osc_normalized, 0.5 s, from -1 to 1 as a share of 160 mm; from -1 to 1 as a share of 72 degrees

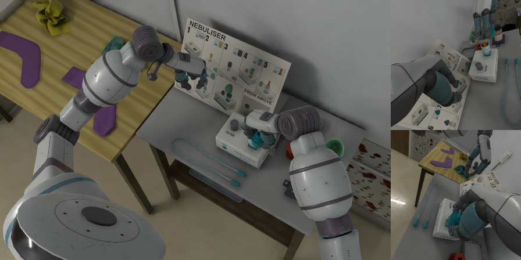R 654 117 986, -1 0 -100, -1 100 0, 38, tips 22 30 153, 30 88 154, 5 89 154. L 636 410 1007, 0 0 -100, -82 57 0, 5, tips 21 -40 153, 24 -76 155, 9 -54 93. Base. Camera 170 -289 2220, 26 41 -88, 74 -66 -9

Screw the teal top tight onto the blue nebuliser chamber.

[0.081, 0.150, -0.074, 0.000, 0.004, 0.109, 0.61, 0.000, 0.000, 0.000, 0.000, 0.000, 0.000, 0.000, 0.000, 0.000, 0.000, 0.000, 0.000, 0.000, 0.000, 0.000, 0.92, 0.000, 0.000, 0.000, 0.000, 0.000, 0.000, 0.000, 0.000, 0.000, 0.000, 0.000, 0.000]
